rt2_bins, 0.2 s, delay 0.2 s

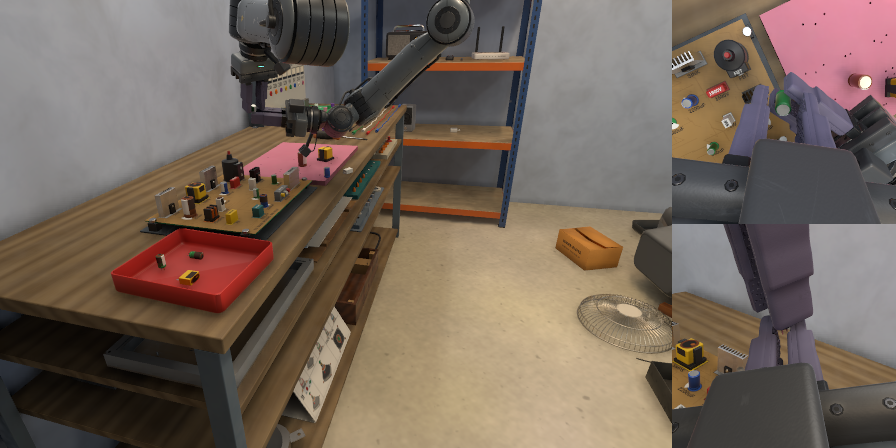R 385 5 939, 77 62 14, 55 -76 35, 11. L 381 15 967, 32 -21 -92, -40 -91 6, 26. Base. Camera -276 832 1127, 43 -80 -43, -89 -46 -3

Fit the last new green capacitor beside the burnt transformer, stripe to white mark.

0 128 128 128 128 128 128 186 128 128 128 128 128 128 254 128 128 128
